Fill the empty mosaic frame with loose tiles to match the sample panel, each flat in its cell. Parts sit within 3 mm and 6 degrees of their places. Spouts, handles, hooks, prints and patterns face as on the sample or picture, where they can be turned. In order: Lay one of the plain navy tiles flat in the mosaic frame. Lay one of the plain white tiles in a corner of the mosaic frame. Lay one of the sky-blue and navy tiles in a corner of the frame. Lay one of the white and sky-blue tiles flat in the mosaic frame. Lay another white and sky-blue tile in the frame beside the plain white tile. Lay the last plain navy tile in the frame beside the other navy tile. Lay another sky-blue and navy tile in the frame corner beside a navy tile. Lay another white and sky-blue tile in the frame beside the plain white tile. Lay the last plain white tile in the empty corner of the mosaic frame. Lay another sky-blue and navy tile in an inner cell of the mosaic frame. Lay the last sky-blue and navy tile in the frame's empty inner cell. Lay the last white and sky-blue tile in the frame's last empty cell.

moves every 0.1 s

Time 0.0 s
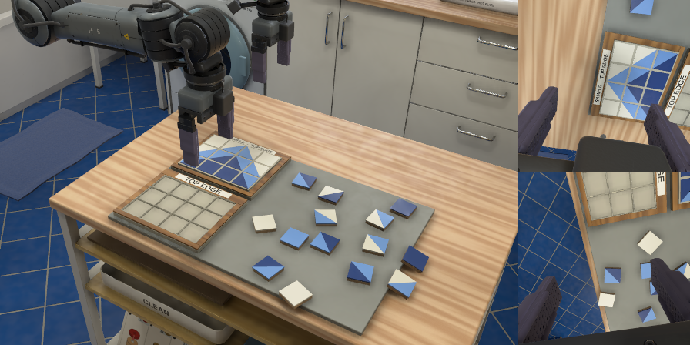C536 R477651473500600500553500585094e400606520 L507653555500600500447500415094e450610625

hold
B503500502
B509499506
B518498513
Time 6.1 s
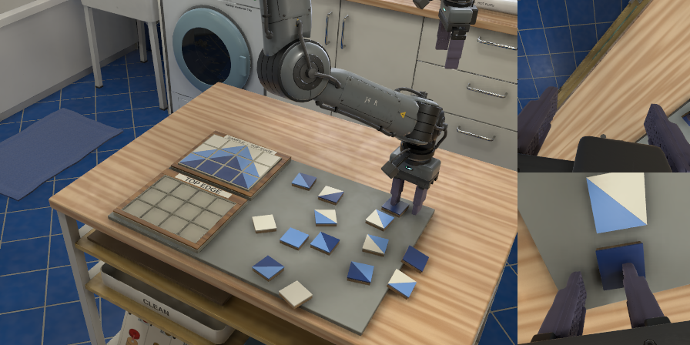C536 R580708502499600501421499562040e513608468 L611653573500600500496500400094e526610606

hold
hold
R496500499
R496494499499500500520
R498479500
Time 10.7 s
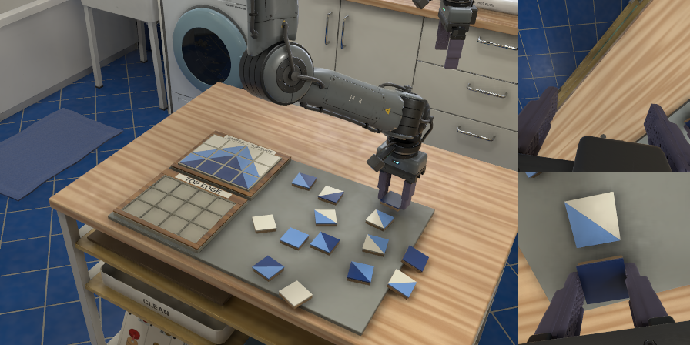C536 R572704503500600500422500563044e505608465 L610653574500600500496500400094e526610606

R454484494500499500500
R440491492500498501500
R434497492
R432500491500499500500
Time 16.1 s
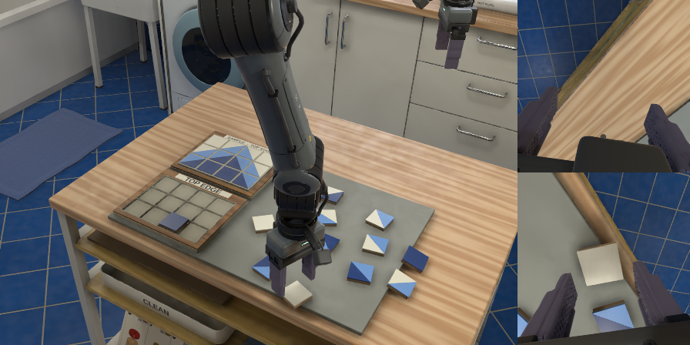C536 R515703440500600500418500442060e495564414 L610653573500600500496500400094e526610606

R505501497
hold
R500500500500500500500
hold
hold
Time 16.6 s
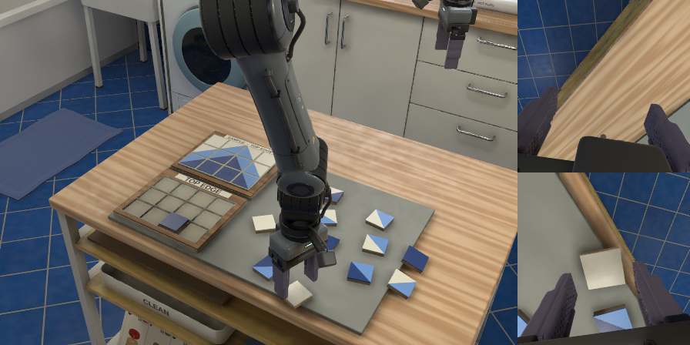C536 R516703440500600500420500440060e496564414 L610653574500600500496500400094e526610606

R500504500
R500508500
R500511501
R500511500
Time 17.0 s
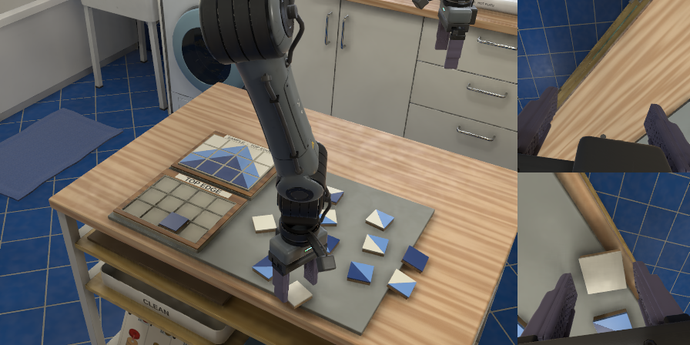C536 R516706440500600500420500440060e495567416 L610653574500600500496500400094e526610606

R500509500
R500506499500500500480
R500503500
R500502501
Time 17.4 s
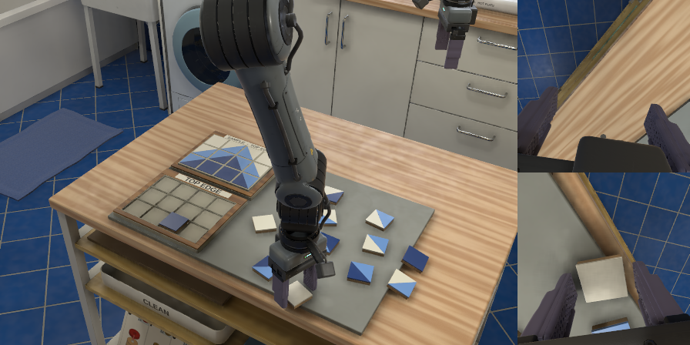C536 R516709440500600500420500440060e495569417 L610653574500600500496500400094e526610606

R500501500
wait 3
R500500500500500500495
hold
hold
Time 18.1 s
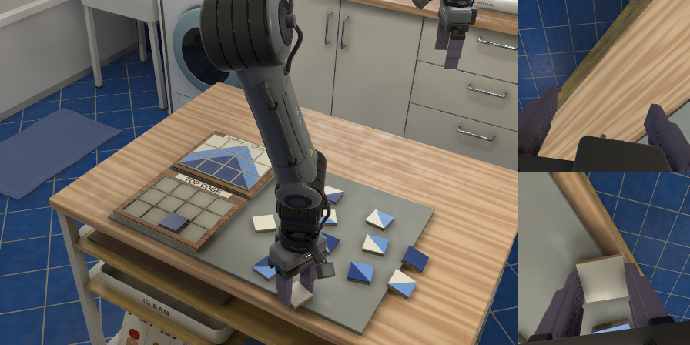C536 R516709440500600500420500440044e495570417 L610653574500600500496500400094e526610606

R500497500
R500493501
R498486503
R494480509500498500500
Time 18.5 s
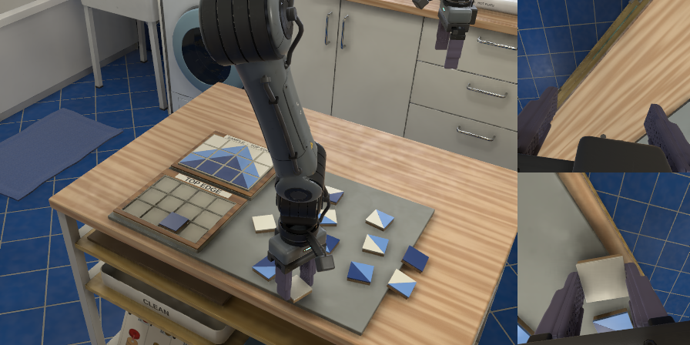C536 R516706440500600500420500440044e495567416 L610653574500600500496500400094e526610606

R485480523500496500500
R476484538500494500500
R469491550500492500500
R467497556500490500500
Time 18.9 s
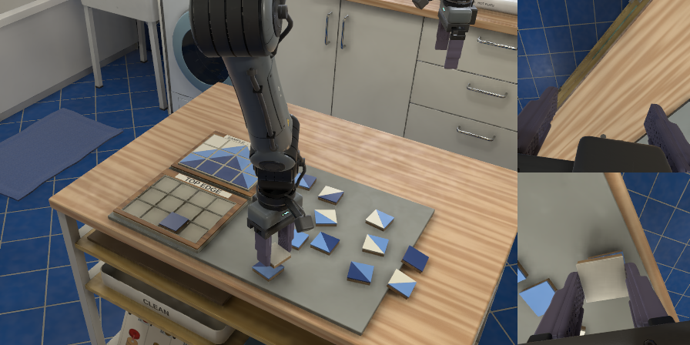C536 R504699459500600500427500432044e492565415 L610653573500600500496500400094e526610606

R465500559500490500500
R465502558501491500500
R464504558501491500500
R465505557500490499500
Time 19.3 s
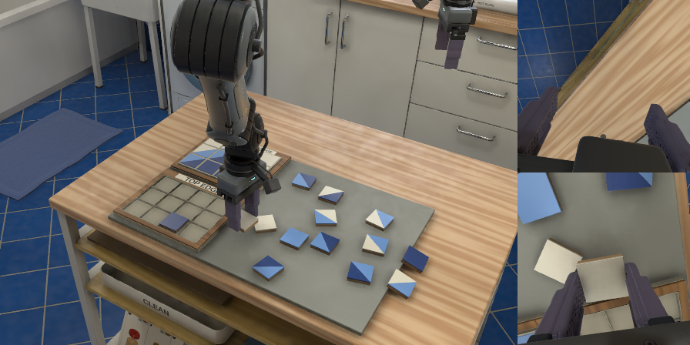C536 R489700484500600501438500422044e485576423 L610653573500600500496500400094e526610606

R468505554500491500500e487531530
R472505546500492500500e491528529
R482504531500495500500
R490502516500497500500
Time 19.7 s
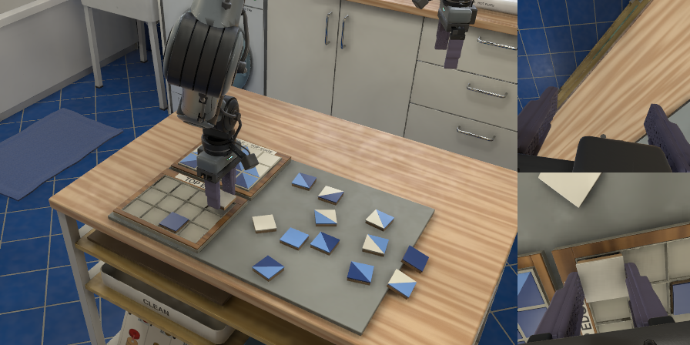C536 R479702502500600500446500416044e480587435 L610653574500600500496500400094e526610606

R496501505
R499500501
hold
hold
R500503500
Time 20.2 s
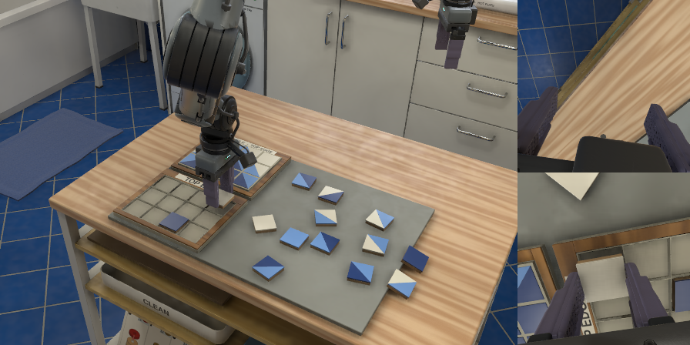C536 R478702502500600500447500415044e480588436 L610653574500600500496500400094e526610606

R500506500
R501508500
R501508500
R500506500
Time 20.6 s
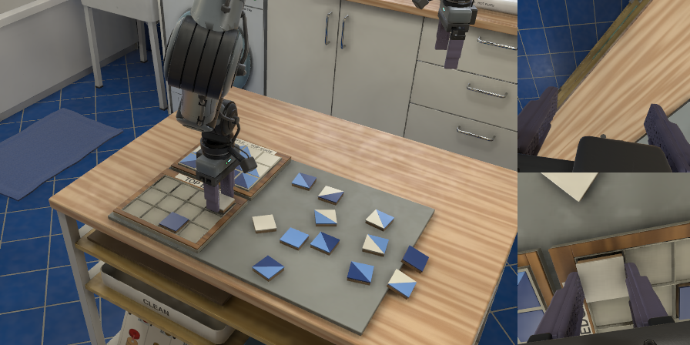C536 R478705502500600500447500415044e480589437 L610653574500600500496500400094e526610606

R500504500
R500503500
R500502500500500500510
hold
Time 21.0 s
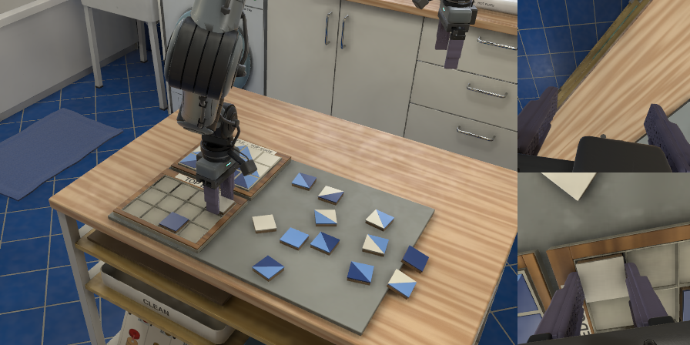C536 R478707503500600500447500415044e480590438 L610653574500600500496500400094e526610606

hold
hold
hold
hold
R500498500
